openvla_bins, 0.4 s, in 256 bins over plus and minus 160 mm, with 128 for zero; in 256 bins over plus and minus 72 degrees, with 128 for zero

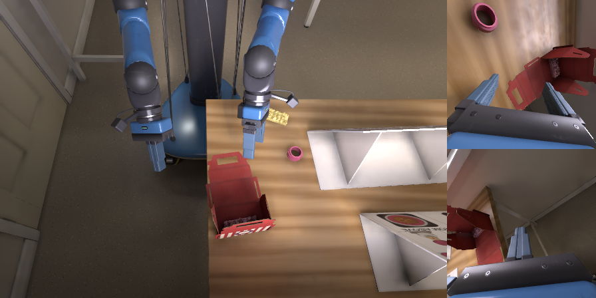R -167 43 722, 12 94 31, -90 -2 42, 0. L 83 -10 762, -1 88 47, -35 43 -83, 92. Base. Camera 746, 6 -43 -90

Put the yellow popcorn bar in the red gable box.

128 128 128 128 128 128 0 155 86 152 139 68 100 250 128 128 128
